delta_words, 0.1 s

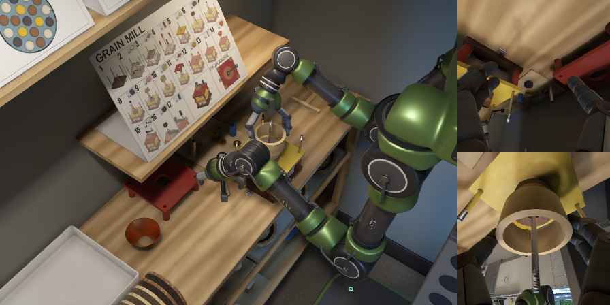R 138 1246 1147, 14 94 -32, 92 0 40, 87, tips 0 -53 145, 12 52 147, -12 52 147. L -5 1285 998, -2 92 39, -100 -2 -1, 97, tips 0 57 145, 12 -57 147, -12 -56 146. Base. Camera 1427, 1 76 65, 100 -1 0

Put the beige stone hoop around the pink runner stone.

R down 2 close 15t500519499i500485500m500485500 L right 0 open 1t500500500i500500500m500500500 B500500500
